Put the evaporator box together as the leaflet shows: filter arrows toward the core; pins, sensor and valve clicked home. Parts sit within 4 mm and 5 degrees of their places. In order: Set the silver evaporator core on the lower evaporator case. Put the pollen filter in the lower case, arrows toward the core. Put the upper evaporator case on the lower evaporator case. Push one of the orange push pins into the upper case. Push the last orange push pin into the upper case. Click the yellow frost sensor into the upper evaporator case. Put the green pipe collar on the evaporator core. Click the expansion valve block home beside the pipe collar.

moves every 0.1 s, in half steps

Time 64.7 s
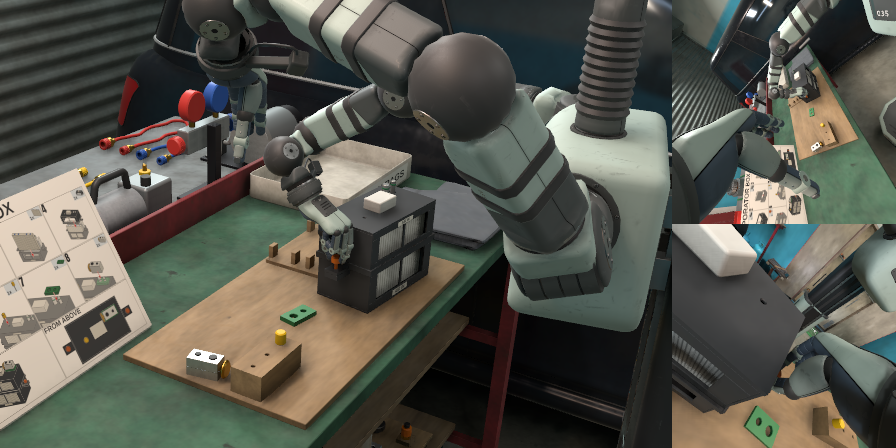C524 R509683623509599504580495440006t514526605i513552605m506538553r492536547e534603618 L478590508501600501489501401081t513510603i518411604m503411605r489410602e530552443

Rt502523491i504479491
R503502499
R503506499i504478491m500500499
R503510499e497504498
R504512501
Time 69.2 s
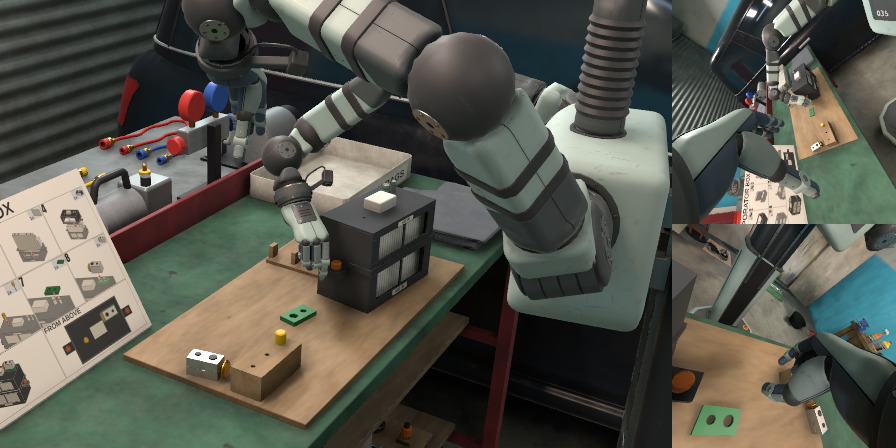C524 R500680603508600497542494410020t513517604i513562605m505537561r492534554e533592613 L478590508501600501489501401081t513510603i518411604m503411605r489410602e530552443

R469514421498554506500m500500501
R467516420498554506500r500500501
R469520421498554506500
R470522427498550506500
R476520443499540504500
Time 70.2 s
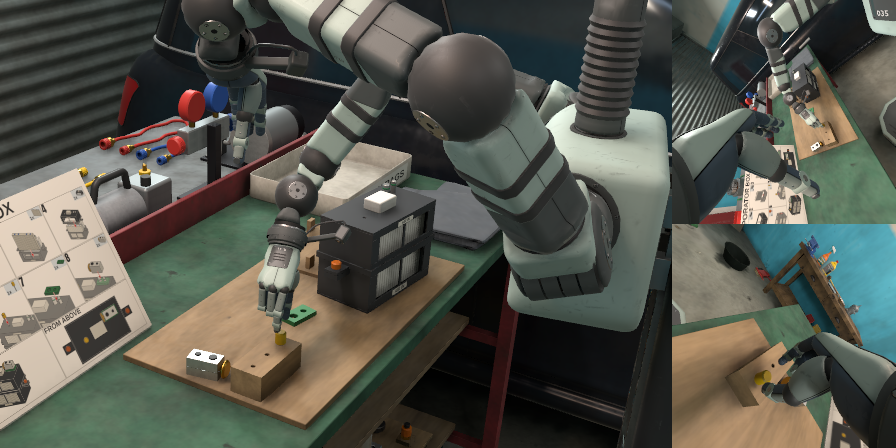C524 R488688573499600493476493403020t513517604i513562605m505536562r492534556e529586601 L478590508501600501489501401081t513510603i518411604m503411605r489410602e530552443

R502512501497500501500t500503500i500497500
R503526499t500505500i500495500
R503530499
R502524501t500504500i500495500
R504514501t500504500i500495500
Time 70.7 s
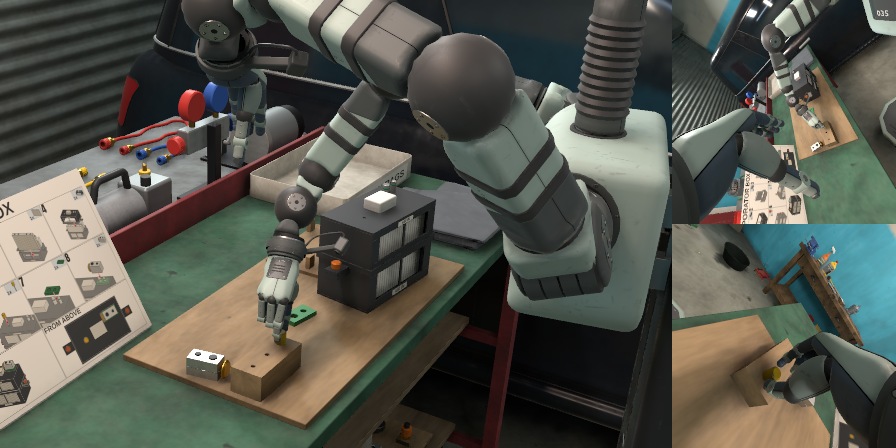C524 R488693573499600492476492403013t513521604i513557605m505536562r492534556e528591602 L478590508501600501489501401081t513510603i518411604m503411605r489410602e530552443

R504504501i500495500
Rt499503500i500495500
Rt499504500i500495500
Rt499500500i500499500
Rt501504499i501495498m500500499r500500499
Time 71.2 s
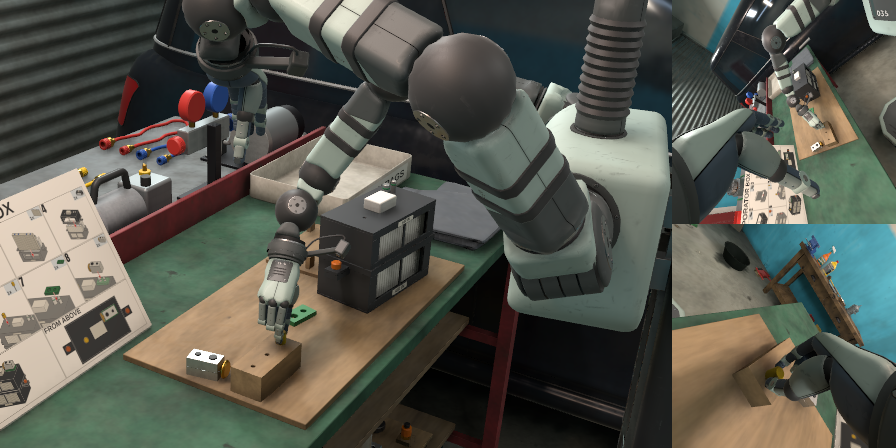C524 R488694573499600492476492403007t512524605i513552606m505536562r492534556e528591602 L478590508501600501489501401081t513510603i518411604m503411605r489410602e530552443

Rt501508498i501491497m500500497r500500497
Ri501492497
Rt501509498i501492498m500500497
Rm500500497r500500498
Rr500500498
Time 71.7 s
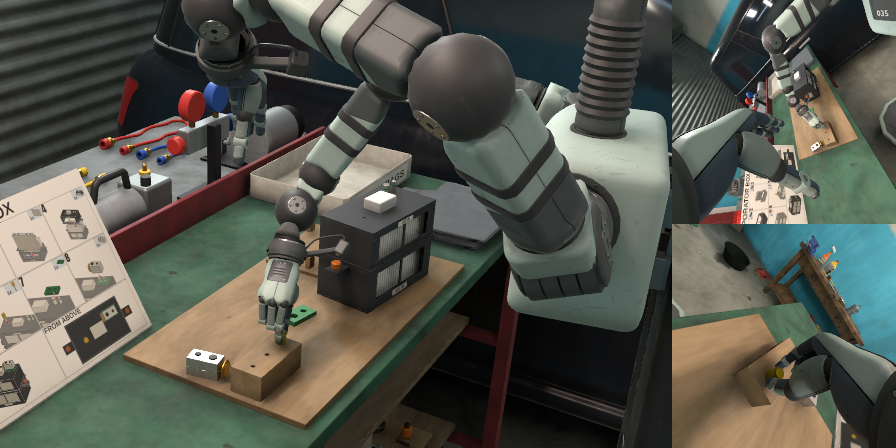C524 R488694573499600492476492403006t513525605i513551605m505537559r492534553e528591602 L478590508501600501489501401081t513510603i518411604m503411605r489410602e530552443

Rm500500497r500500498
hold
Rm500500498r500500498
R502496501m500500498
R502474501
R502448501m500500498r500501498
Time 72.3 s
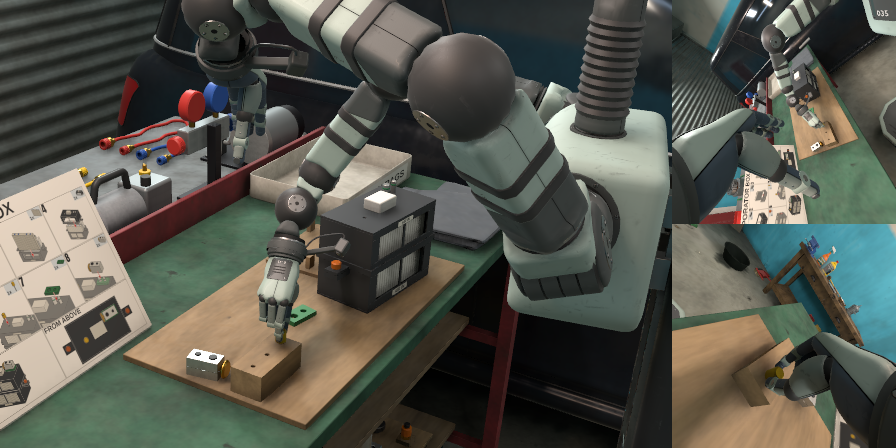C524 R488692573499600492476492403006t513525605i513551605m505537555r492534549e529590602 L478590508501600501489501401081t513510603i518411604m503411605r489410602e530552443

R507420504500504500500
R511404512498508499500
R519402530500518500500
R527412545500530500500m500501499r500501499e554418524
R536426561500538500500e561426532
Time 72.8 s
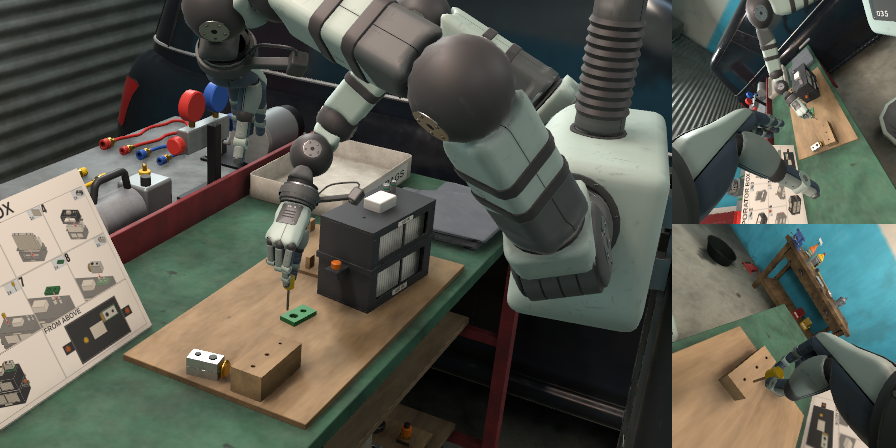C524 R491669579498600493463492407006t513525605i513551605m505537553r492535547e538568604 L478590508501600501489501401081t513510603i518411604m503411605r489410602e530552443

R541438571497544501500e565436529
R545450576499550502500e564444527
R545458579500552500500
R545464579500552500500
R547470580500554500500
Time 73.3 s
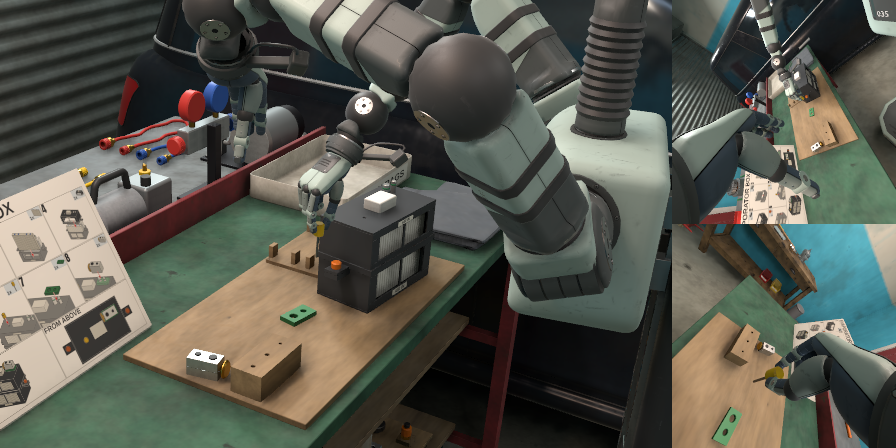C524 R502656600494600494426491433007t513525605i513551605m505538553r492536547e556553611 L478590508501600501489501401081t513510603i518411604m503411605r489410602e530552443

R546474582500554500500
R548478583500554500500
R548484583500554500500
R548490583500556500500t502509497
R548498583501554498500
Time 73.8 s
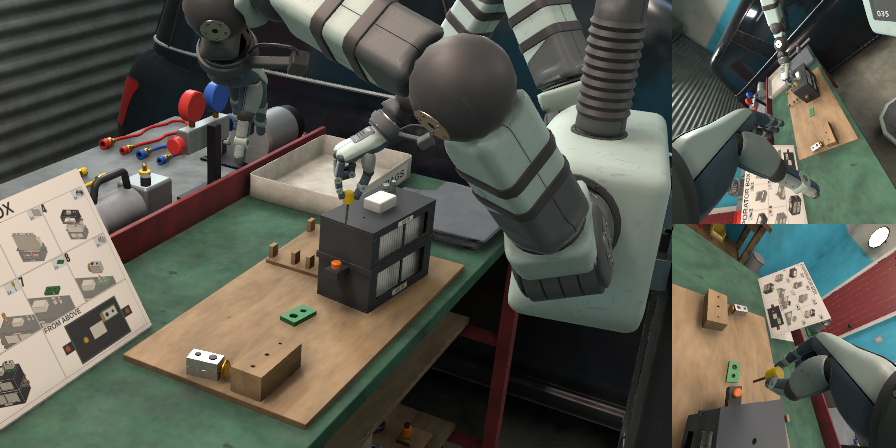C524 R514651622492600497403491479007t513525605i513551605m505538553r492536547e571546615 L478590508501600501489501401081t513510603i518411604m503411605r489410602e530552443

R544504578501552498500
R535508562500542500500
R526508544500530500500
R516506523
R507502507503504499500
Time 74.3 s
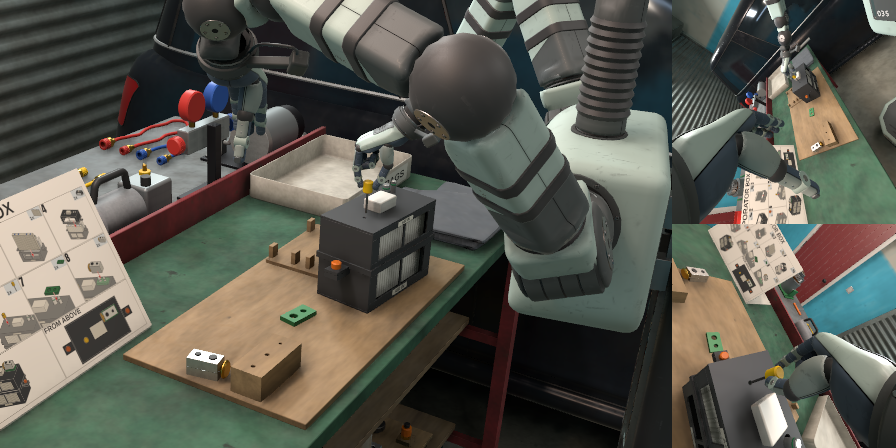C524 R522653637492600500401492512006t514525604i513551606m505538553r492536547e575546617 L478590508501600501489501401081t513510603i518411604m503411605r489410602e529552443

hold
R502498497500500500500
hold
R499502497
R498508499
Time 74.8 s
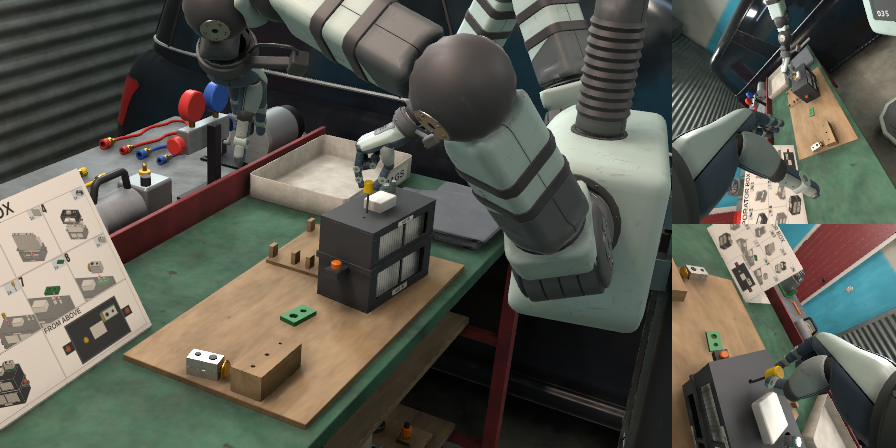C524 R522653637492600500401492512006t514525604i513551606m505538553r492536547e575546617 L478590508501600501489501401081t513510603i518411604m503411605r489410602e530552443

R498510499502500501500
R498510499
R499510497
R499510497
R501510498
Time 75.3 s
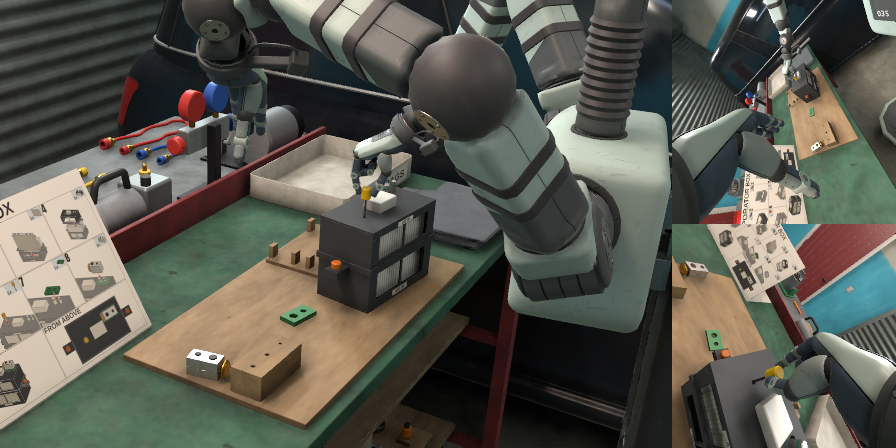C524 R521656637492600501401492512006t514525604i513551606m505538553r492536547e573548619 L478590508501600501489501401081t513510603i518411604m503411605r489410602e530552443

R501510498
R503510499t500508498
R503510499
R503510499
R501510498
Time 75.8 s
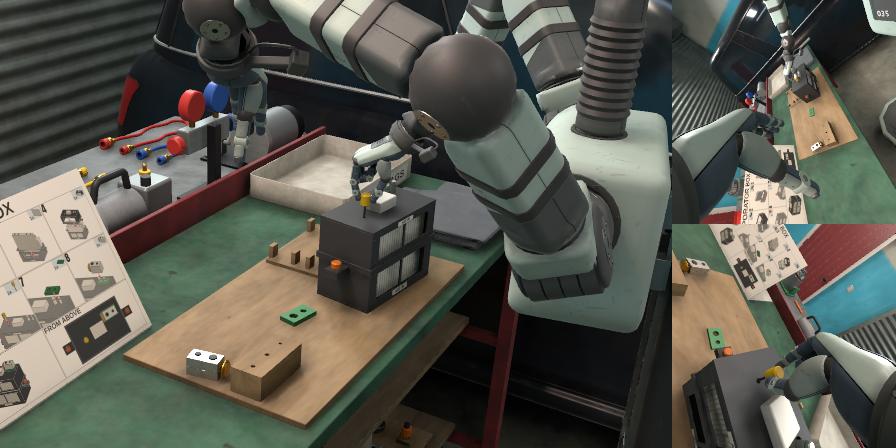C524 R521659637492600501401491512007t513525604i513551606m505538553r492536547e572550621 L478590508501600501489501401081t513510603i518411604m503411605r489410602e530552443

R501510498
R503510499
R503510499
R501510498
R501510498
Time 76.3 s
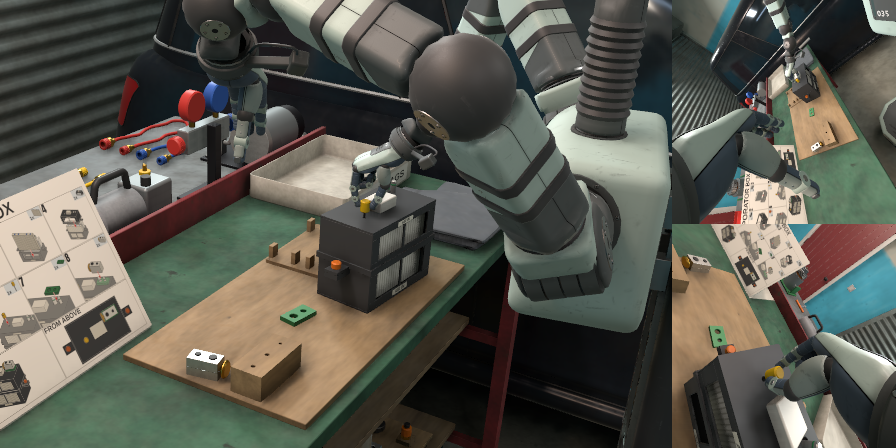C524 R521662637492600501401491512007t513525604i513551606m505538553r492536547e570552624 L478590508501600501489501401081t513510603i518411604m503411605r489410602e530552443

R503510499
R503508499
hold
hold
hold
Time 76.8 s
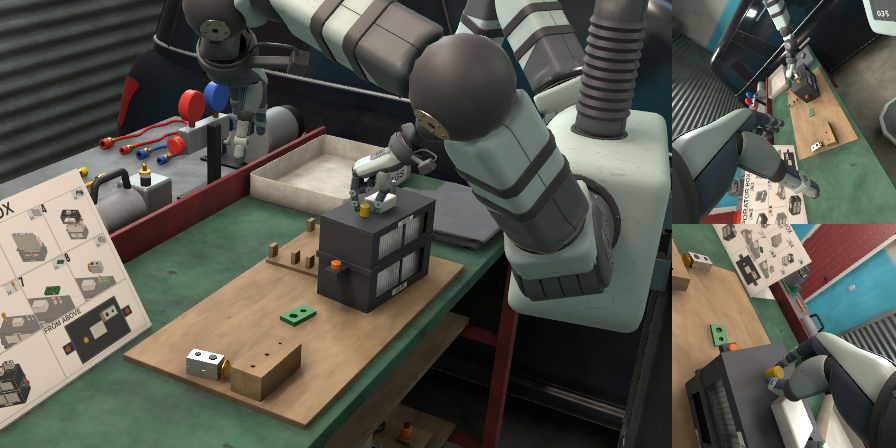C524 R521664637491600501401491512007t513525604i513551606m505538553r492536547e570554625 L478590508501600501489501401081t513510603i518411604m503411605r489410602e530552443

hold
hold
R502498497
hold
hold
R501500498500498500500
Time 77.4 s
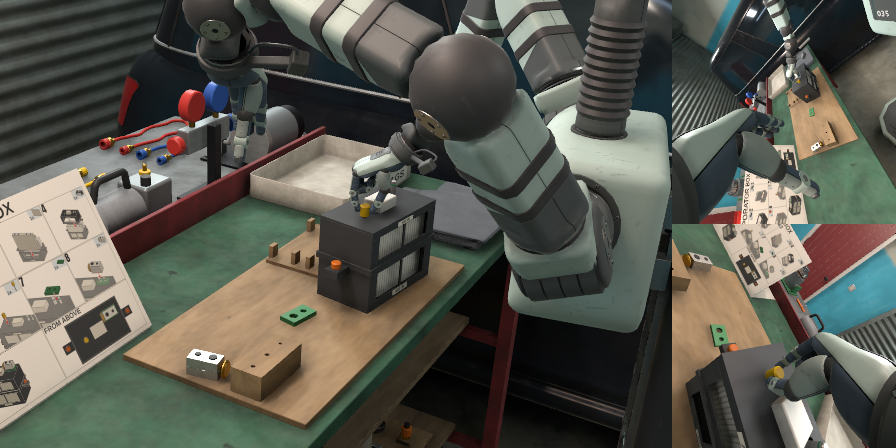C524 R521664637491600501401491512007t513525604i513551606m505538553r492536547e570554625 L478590508501600501489501401081t513510603i518411604m503411605r489410602e530552443

Rt502516495i503484494m500500501r500500501
Rt503527489i505474487
Rt504532485i506470483
R501502498i505470482
R504506498i506470483r500500499
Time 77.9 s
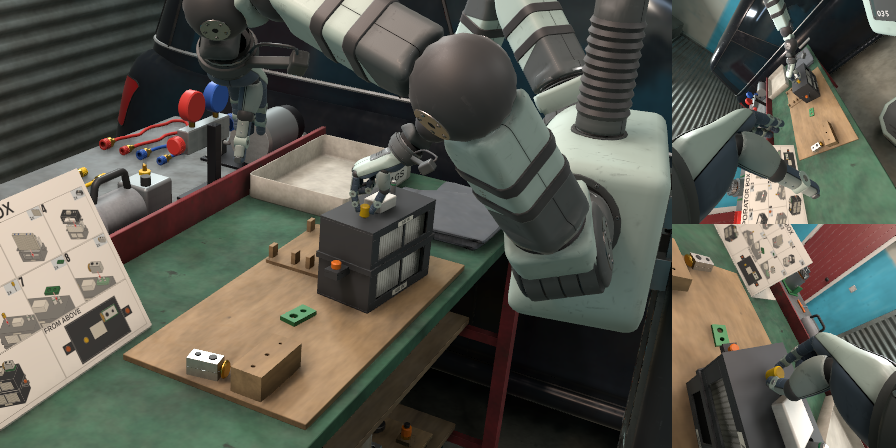C524 R521664637492600501401492511005t512526604i513550605m505538553r492536548e569554625 L478590508501600501489501401081t513510603i518411604m503411605r489410602e530552443

R504508498m500500499
R504512498t505532484
R504514501
R504516501
R504516501
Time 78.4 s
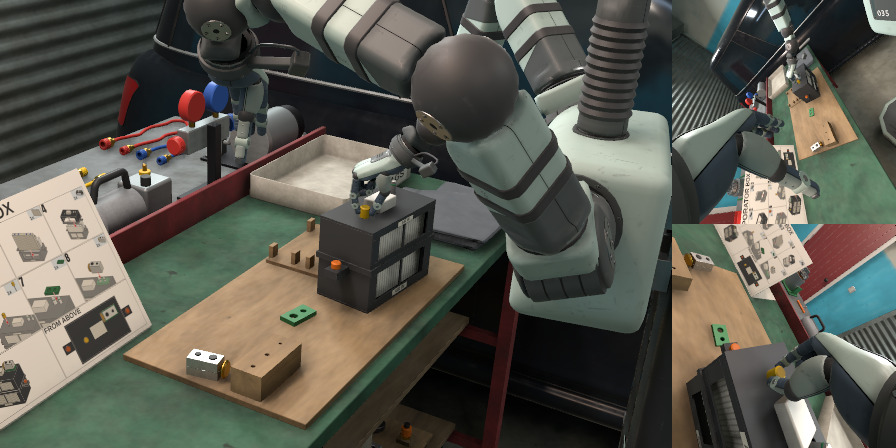C524 R521665636491600501401491511004t512527604i513550605m505538552r492536547e569555626 L478590508500600501489501401081t513510603i518411604m503411605r489410602e529552443

hold
hold
R503510499t506528488i506473486
R503504499t504525489i505475487
R503498499t504524491i505476489
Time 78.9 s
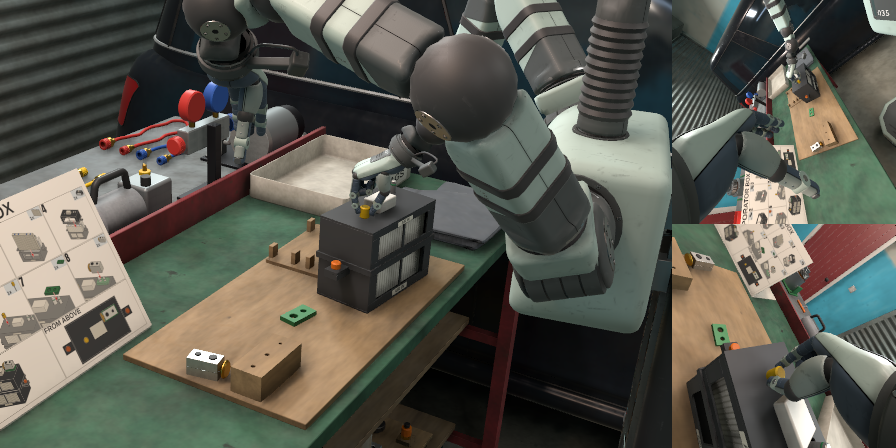C524 R521665637491600501401491511005t512527604i513550605m505538552r492536547e569555626 L478590508501600501489501401081t513510603i518411604m503411605r489410602e529552443

R501494498t503522491i504477490
R501494498t503522492i504478491
Rt503521492i504479491
hold
Ri504480491
Rt502516495i503485494
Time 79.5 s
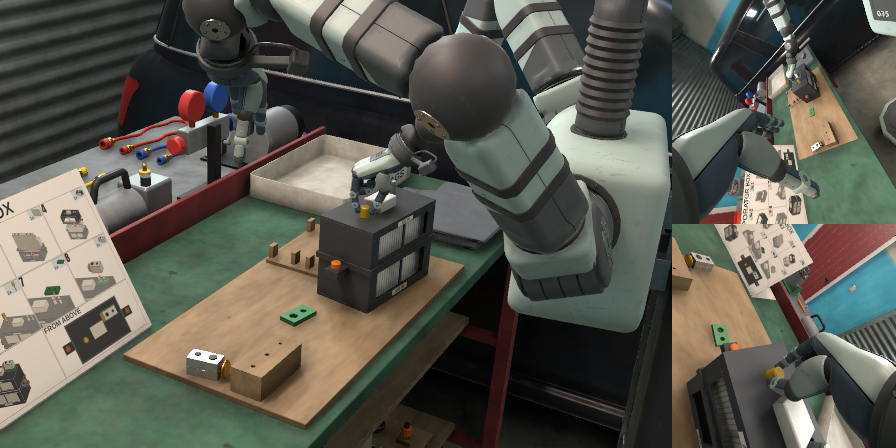C524 R521665637492600501401491511007t512525604i513551606m505538552r492536547e569554625 L478589508501600501489501401081t513510603i518411604m503411605r489410602e530552443

R501498498t501505499i501495499
Rt500499500i500501500
hold
R503496499
R503482499t501500500i500501500
R501466498500502500500t500498500i499503500
R496466492500506500500t500494499i499507499m500499502r500499502
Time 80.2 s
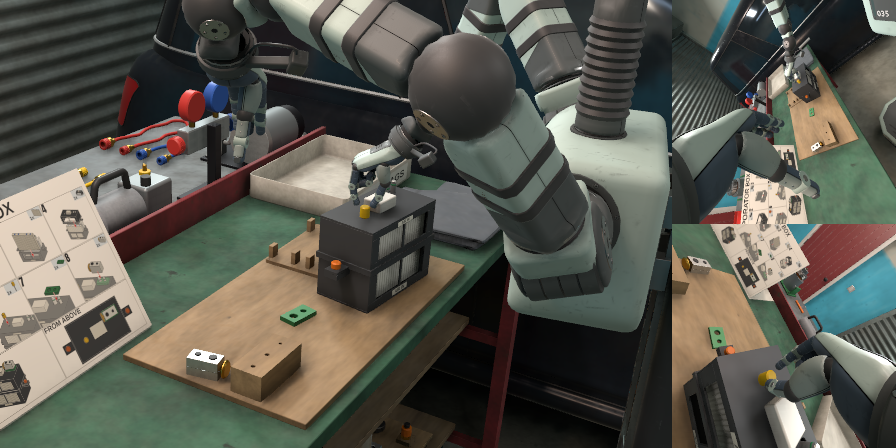C524 R520660637491600501401491512011t512523604i513554606m505538552r492536547e571551623 L478590508501600501489501401081t513510603i518411604m503411605r489410602e530552443

R487478484501510498500t501491500i500509500m500499504r500499504
R470494473501518498500t501490500i500511500m500499507r500499504
R455506462498526499500t501490500i500511500m500500507r500499505
R449518458498530499500i500508500m500500505r500499505
R447528457499532497500m500500503
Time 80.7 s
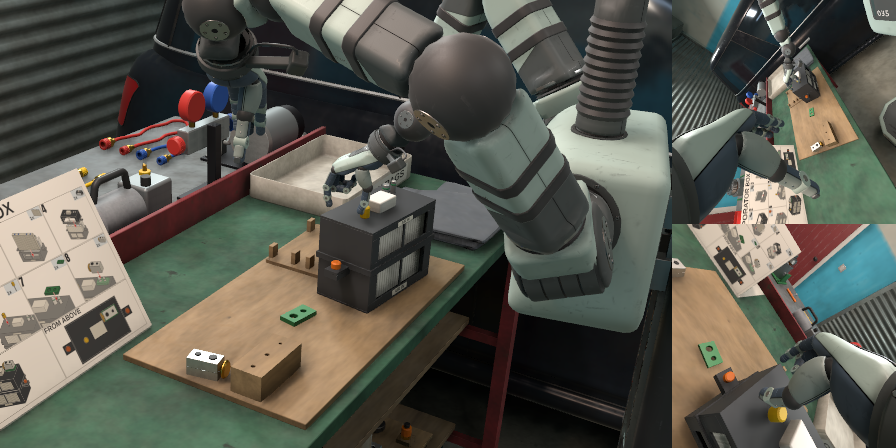C524 R510661628494600502406494533030t513510604i512568606m505537561r492534554e559549609 L478590508501600501489501401081t513510603i518411604m503411605r489410602e529552443

R450538456498532499500
R453546459497530501500m500500501
R459558465497526501500
R463570470498524499500
R469580474498520499500
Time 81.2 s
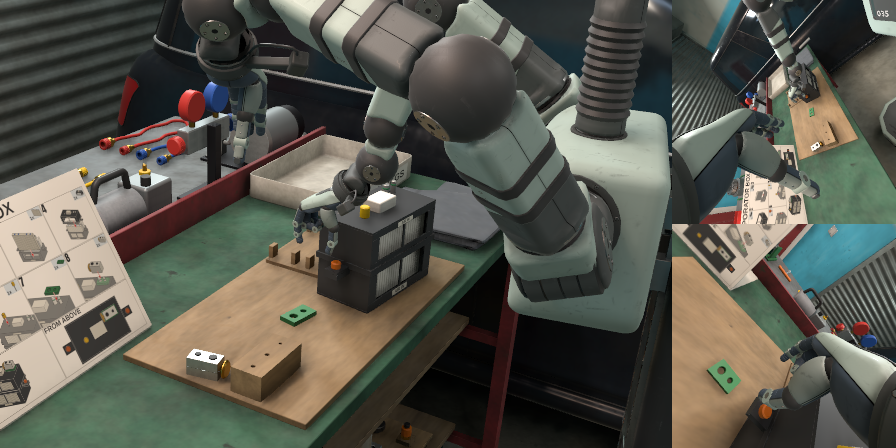C524 R498677618496600501416496555032t513509604i513569606m505536562r492534555e539562590 L478590508501600501489501401081t513510603i518411604m503411605r489410602e530552443

R476584479499516502500
R480588484499512502500e453584497
R485584487500510500500e464582514
R491568492500508500500
R495548494500506500500
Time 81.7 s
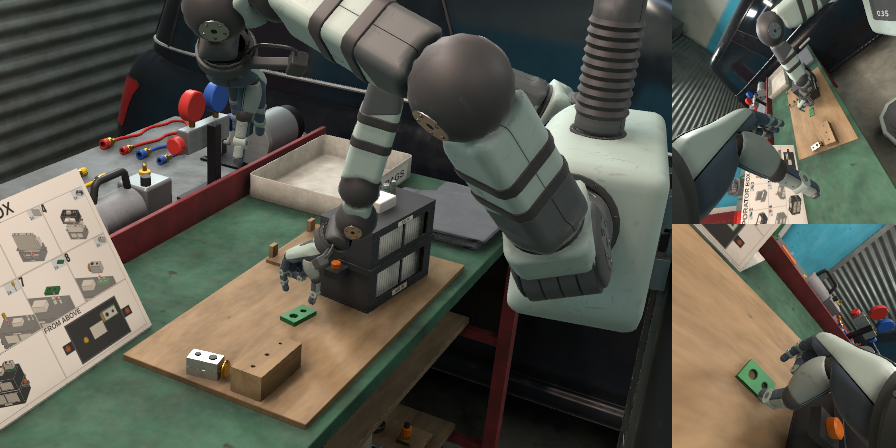C524 R494699614497600501422497563032t513509604i513569606m505537562r492534555e528582589 L478590508501600501489501401081t513510603i518411604m503411605r489410602e530552443

R498524496
hold
hold
hold
hold
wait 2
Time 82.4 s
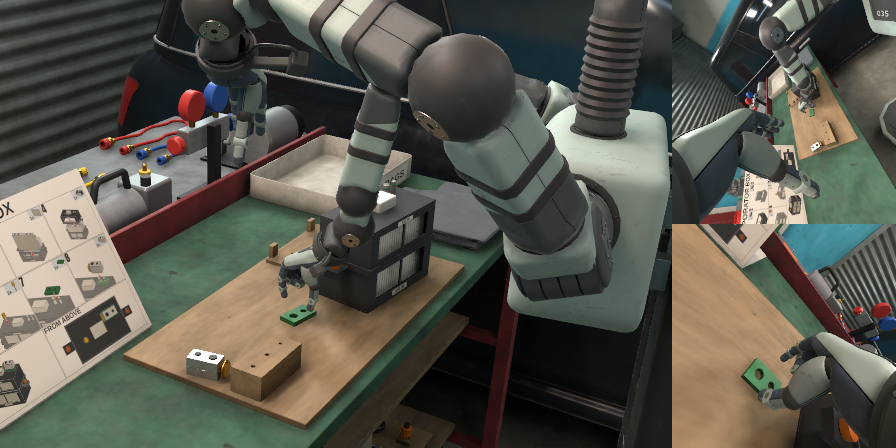C524 R493701613497600501423497564032t513509604i513569606m505537562r492534555e527585589 L478590508501600501489501401081t513510603i518411604m503411605r489410602e530552443

R502498504
hold
hold
hold
R504514501t500504501i500497500
